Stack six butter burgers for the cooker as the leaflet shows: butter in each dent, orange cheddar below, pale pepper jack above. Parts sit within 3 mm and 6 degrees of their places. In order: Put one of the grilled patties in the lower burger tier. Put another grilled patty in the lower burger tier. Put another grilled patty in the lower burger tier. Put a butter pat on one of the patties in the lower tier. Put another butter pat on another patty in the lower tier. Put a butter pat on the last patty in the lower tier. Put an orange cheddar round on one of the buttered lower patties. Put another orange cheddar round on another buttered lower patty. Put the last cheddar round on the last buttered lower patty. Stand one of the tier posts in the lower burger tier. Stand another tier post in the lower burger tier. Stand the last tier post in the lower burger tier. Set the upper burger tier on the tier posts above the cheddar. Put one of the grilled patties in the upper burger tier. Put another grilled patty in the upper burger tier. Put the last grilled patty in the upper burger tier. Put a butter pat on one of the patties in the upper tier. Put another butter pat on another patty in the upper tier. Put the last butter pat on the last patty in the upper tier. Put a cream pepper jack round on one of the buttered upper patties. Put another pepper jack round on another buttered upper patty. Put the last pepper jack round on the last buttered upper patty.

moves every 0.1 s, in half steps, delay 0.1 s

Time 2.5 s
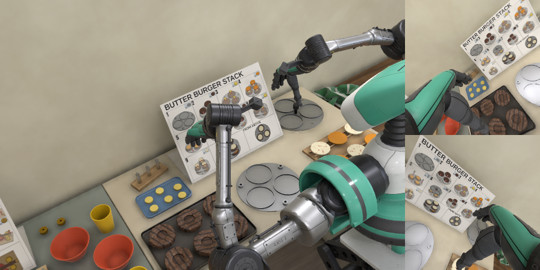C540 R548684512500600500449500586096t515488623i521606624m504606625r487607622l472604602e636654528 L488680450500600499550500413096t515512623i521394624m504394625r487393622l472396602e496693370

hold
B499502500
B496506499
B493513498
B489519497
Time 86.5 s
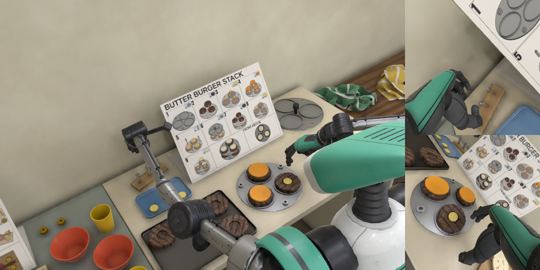C540 R564741491500600500414500552080t515499624i524594625m506594625r490540566l478539559e669692466 L425731506500600500529500404022t517479606i516427608m506457574r490460566l479461560e470703412

R598500546500498500500
R598500546
R599500549499498497500
R600500547
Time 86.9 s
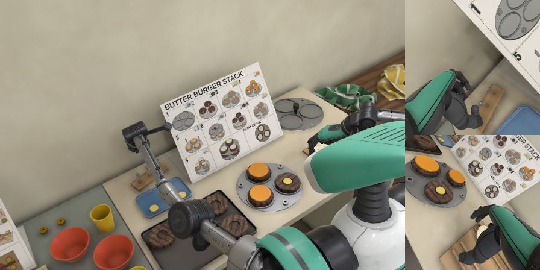C540 R584742501500600500414500551080t515499624i524594625m506594625r490540566l479539559e681693452 L425731506500600500529500404022t517479606i516427608m506457574r490460566l479461560e470703412

R600500547500496500500
R600500547
R598500546
R598500546501498498500e513508475
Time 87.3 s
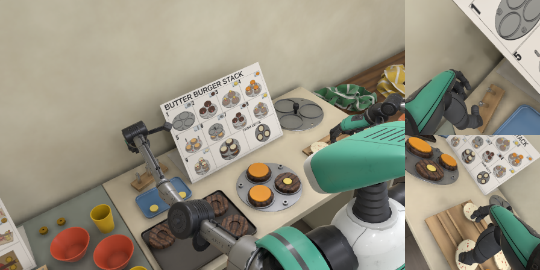C540 R605742512499600500413499549080t515499624i524594625m506594625r490540566l479539559e687693442 L425731506500600500529500404022t517479606i516427608m506457574r490460566l479461560e470703412

R598502546501496498500e508510482 Le497500497
R594504544
R587506541500498500500
R564518527
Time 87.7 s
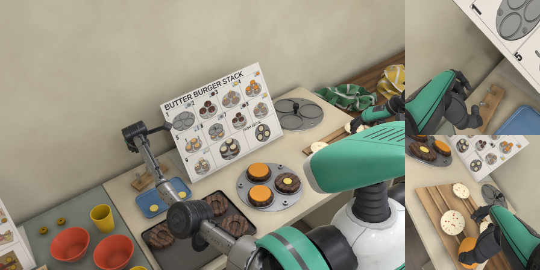C540 R625743521499600500412499548080t515499624i524594625m506594625r490540566l479539559e688694439 L425731506500600500529500404022t517479606i516427608m506457574r490460566l479461560e470702412

R538520518
R516514509
hold
hold
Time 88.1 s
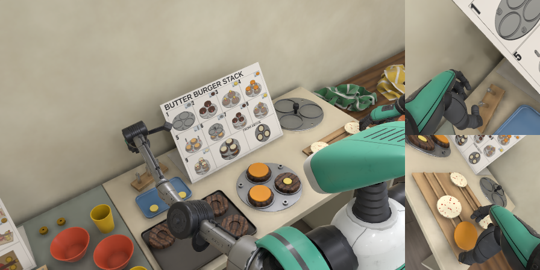C540 R630746524500600500412500547080t515499624i524594625m506594625r490540566l479539559e688694439 L425731507500600499529499404022t517479606i516427608m506457574r490460566l479461560e470702412

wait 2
R500500500
Lt500502504i500496505m499500504
Lt501510513i501486514m499498521
Lt500522517i504475516m498477542
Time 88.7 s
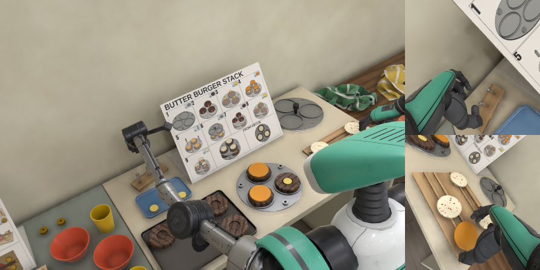C540 R630746524500600500412500547080t515499624i524594625m506594625r490540566l479539559e688694439 L425731506500600500529500404025t517480609i516424612m506457577r490460566l479461560e470702412

Lt499528511i506474509m500445544
Lt500521504i505487503m501447527
Lt498511499i504495499m502465508
Lt498504499i502498499m501483499
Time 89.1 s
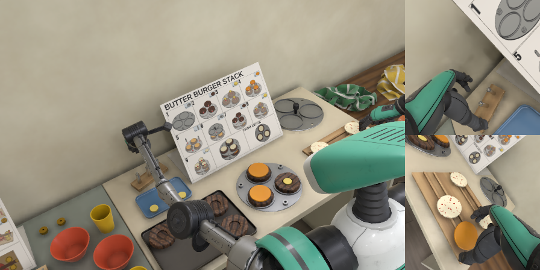C540 R630746524500600500412500547080t515499624i524594625m506594625r490540566l479539559e688694439 L425731506500600500529500404094t517510624i522397625m506405626r490460566l479461560e470702412

hold
Lt500501500
Lm500499500
hold
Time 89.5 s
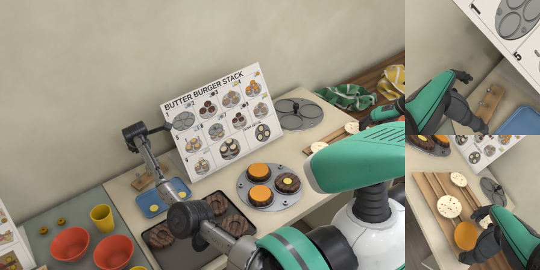C540 R630746524500600500412500547080t515499624i524594625m506594625r490540566l479539559e688694439 L425731506500600500529500404096t515512623i524394624m506394625r490460566l479461560e470702412

R499504502t500507500i500494500m500495500 Lt500495501i500510501m500506500
R498514504 L500500500t500490501i500515501m500512500
R498522506t500506500i500494500m500495500 L500502500t500486501i500515501m500512500
R498526504t500506500i500494500m500495500 L500504500i500513500m500513500
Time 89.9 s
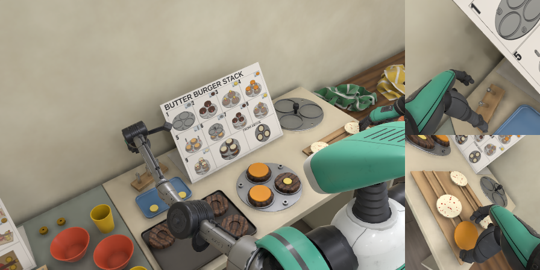C540 R630749525500600500412500547067t515506624i524587625m506589625r490540566l479539559e688694440 L425732507500600500529500404078t515501624i524411625m506406625r490460566l479461560e470702412

R500520500t500506500i500494500m500495500 L500506500t500493500i500513500m500512500
R501510498t500501500i500499500m500495500 L500506500i500512500m500512500
R501506498t500504500i499498500m500499500 L500506500t500498498i500512500m500512500
Rt500506500r500500498l500500498 L500508500t500492500i500512500m500512500
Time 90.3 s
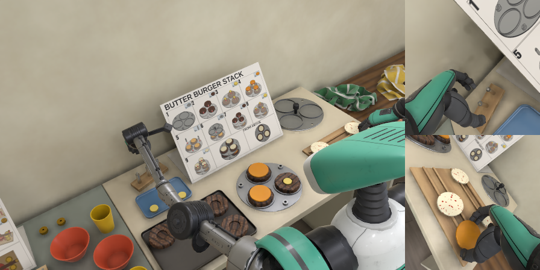C540 R630750525500600500412499547065t515506624i524586625m506586625r490540566l479539559e688694440 L425733506500600500529500404058t515496624i524425625m506420625r490460566l479461560e470703412

Rr500500497 L500508500t500487500i500505500m500512500
Ri500497500r500500497l501500497 L500508500t500488500i500504500m500505500
Rm500498500r500500497 L500508500t500489500m500505500
L500510500t500489500
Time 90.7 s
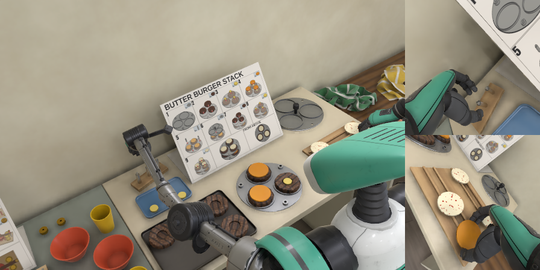C540 R630751525500600500412500547065t515507624i524586625m506587625r490540562l479540556e688694440 L425735506500600500529500404033t515480624i524432625m506431625r490460566l479461560e470704412

R500500500 L500508500t500497500i500502500m500503500r500500499l500500499
R500492500r500501499l500501499 L500508500t500499500i500501500m500501500r500501500l500499500
R491484496 L500506500t500499500r500501500
R475474487 L501506498502500501500t500495499i500501499m500502499r500500499l500500499
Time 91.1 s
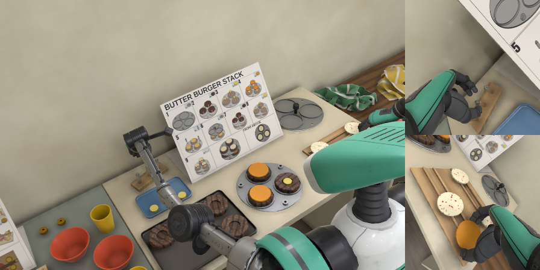C540 R629749524500600500412500547064t515507624i524586625m506587625r490541561l479540555e688694440 L425737507500600499529499404029t515477625i524434625m506433625r490460566l479461559e470705411

R452474475500502500500 L499504497t500498500i500499500m500499500r500499500l500501500
R428482465 L499504497t500498500m500499500
R411488458500502500500 Lr500500501l501500501
R406494456500502500500
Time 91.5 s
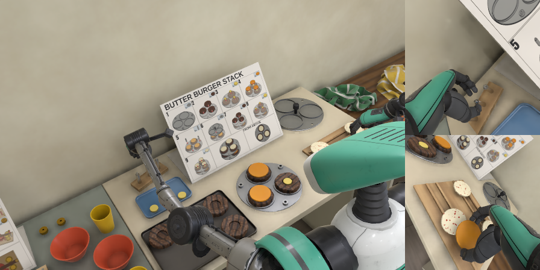C540 R613745516500600500413500549064t515507624i524586625m506587625r490541561l479540555e688694441 L425737506500600500529500404026t515474624i524433625m506432625r490460566l479461560e469707410

R404494455500502500500
R407496454500502500500
R405496453500502500500
R405496453500504500500t501505501
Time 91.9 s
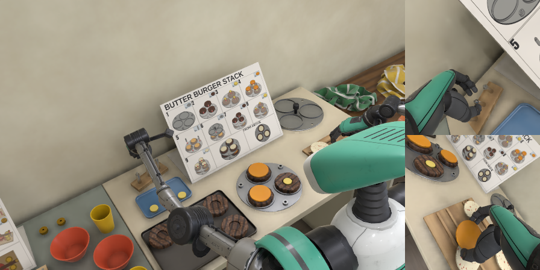C540 R593744506501600500413501550064t515507624i524586625m506587625r490541561l479540555e684693447 L425737506500600500529500404026t515474624i524433625m506432625r490460566l479461560e469707411

R407494454
R406494456499502502500e463494556
R404496455499502502500e455490559
R405494453502502501500
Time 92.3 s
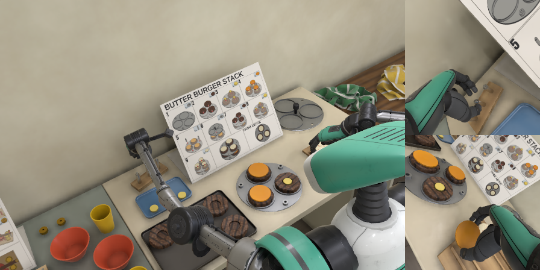C540 R575743498500600500414500552059t516511625i524584625m506585625r490541561l479540555e676692458 L425737506500600500529501404026t515474624i524433625m506432625r490460566l479461560e470706410

R407498452500504500500t500503499i500498500m500498500
R405496453t499499499i500498500r500499505l500499504
R424496463500502500500t499503499i500495500m500495500
R462498482t499504500i500495500m500495500
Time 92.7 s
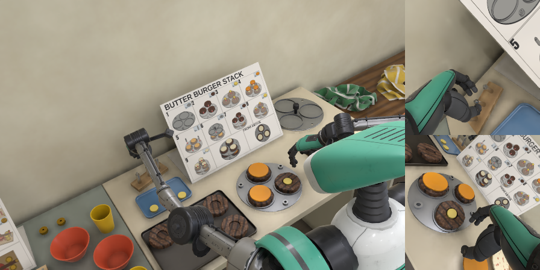C540 R556743488501600500415501553054t515513624i524581625m506583625r490540565l478540558e663692471 L425738506500600500529500404026t515474624i524433625m506432625r490460566l479461560e470706410

Ri500495500m500495500
R503500499t500504500i500495500m500495500
Rt500504500i500496500m500495500
Ri500495500m500495500
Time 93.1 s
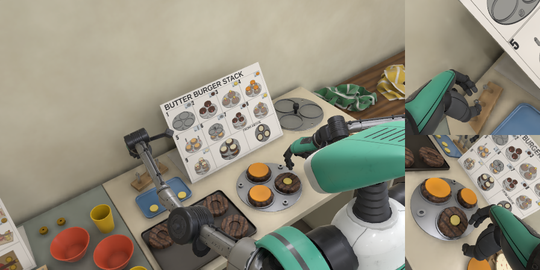C540 R555743488501600500415501553042t515518624i524574625m506576625r490540566l478539559e662692472 L425737506500600500529500404026t515474624i524433625m506432625r490460566l479461560e470706411

Rt500503500i500496500m500495500
Rt500503500i500496500m501495500
Rt500504500i500496500m501495500
Rt500504500i500496500m500495500
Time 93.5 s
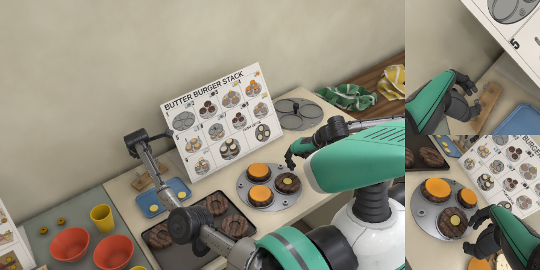C540 R555743488501600500415501553033t515522624i524569625m507570625r490540566l478539559e662692472 L425737506500600500529500404026t515474624i524433625m506432625r490460566l479461560e470706410

Rt500504500i500496500m500495500
Rt500504500i500496500m500495500
Rt500504500i500496500m500495500
Rt500504500i500496500m500495500
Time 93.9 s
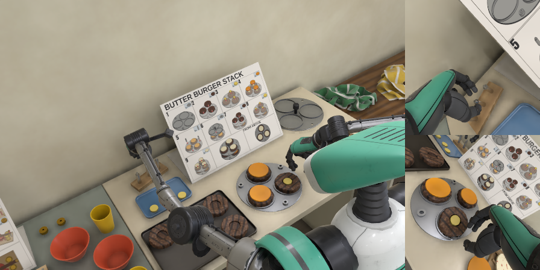C540 R555743488501600500415501553022t515527624i524564625m506563625r490540566l478539559e662692472 L425737506500600500529500404026t515474624i524433625m506432625r490460566l479461560e470706410

Rt500504500i500496500m500495500
Rt500504500i500496500m500495500
Rt500504500i500495500m500495500
Rt500504500i500495500m500495500
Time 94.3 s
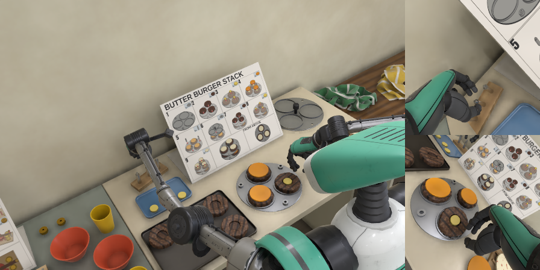C540 R555743488501600500415501553011t515531624i524559625m506557626r490540566l478539559e662692472 L425737506500600500529500404026t515474624i524433625m506432625r490460566l479461560e470706410

Rt500504500i500495500m500494500
Rt500504500i500495500m500495500
Rt500505500i500495500
Rt499500500i500502500m500507500
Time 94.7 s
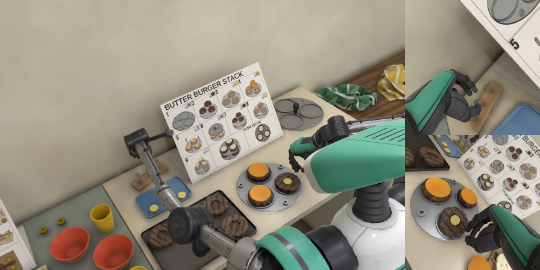C540 R555743488501600500415501553000t515536624i524553626m506551626r490540566l478539559e662692472 L425737506500600500529500404026t515474624i524433625m506432625r490460566l479461560e470706410

R509500504502506494500t500493500i500511500m500513500
R521500511503514488500t500487500i500515501m500516500
R532500518505518483500t500484500i499515500m500518500
R536498522507522479500t500482500i500518500m500518500
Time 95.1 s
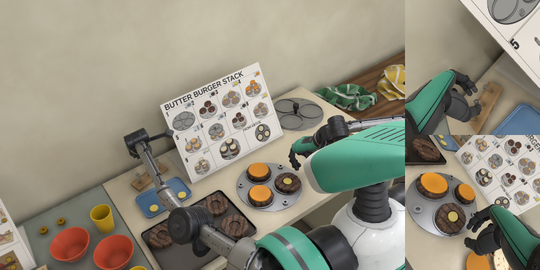C540 R560743490508600502420505560027t515525624i524567626m507568626r490540566l478539559e661691472 L425737506500600500529500404026t515474624i524433625m506432625r490460566l479461560e470706410

R538500523507522479500t500482500i500519499m500518500
R538502523507524479500t500482500i500520500m500517500
R538502523508524477500t500485500i500515500m500514500
R536502522508522477500t500491500
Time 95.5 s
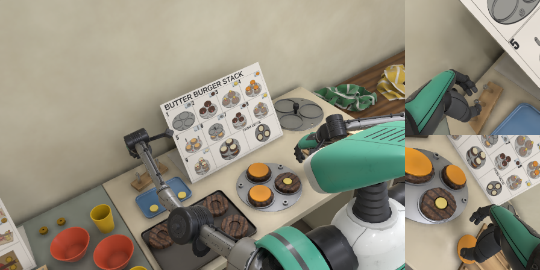C540 R568744495524597504434513574073t515503625i524591626m507591626r490540566l478539559e659690473 L425737506500600500529500404026t515474624i524433625m506432625r490460566l479461560e470706410

R529508519505518483500
R520514515504514486500
R510512507
hold
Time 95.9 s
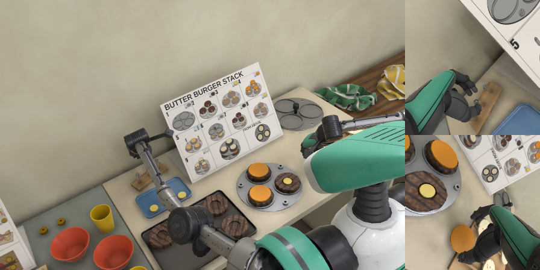C540 R573746498534594504443517580080t515499625i524594626m507594626r490540566l478539559e657690474 L425737506500600500529500404026t515474624i524433625m506432625r490460566l479461560e470706410

hold
hold
R506510496
R511524494502500501500
R514530497e509504493
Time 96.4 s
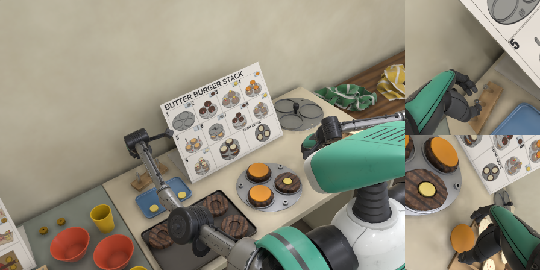C540 R574748498534594504443517580080t515499625i524594626m507594626r490540566l478539559e658691474 L425737506500600500529500404026t515474624i524433625m506432625r490460566l479461560e470706410

R513528499
R506516501
hold
hold
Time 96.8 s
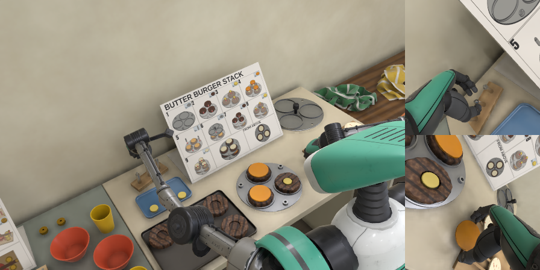C540 R576752498533594505443516580080t515499625i523594626m507594626r490540566l478539559e660692473 L425737506500600500529500404026t515474624i524433625m506432625r490460566l479461560e470706410

hold
Rt500504500i501497500m500496500
hold
Rt500504500i500496500m500495500
Rt500504500i500496500m500495500
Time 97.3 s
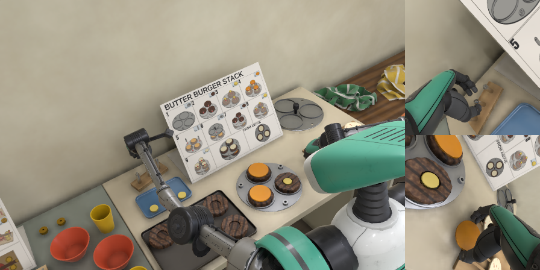C540 R576752498533594505443516581074t515503625i523593625m507590626r490540566l478539559e660692473 L425738506500600500529500404026t515474624i524433625m506432625r490460566l479461560e470706410

Ri500495500m500495500
Rt500503500i500495500m500495500
Rt500503500i500495500m500495500
Rt500499500i501495500m500500499
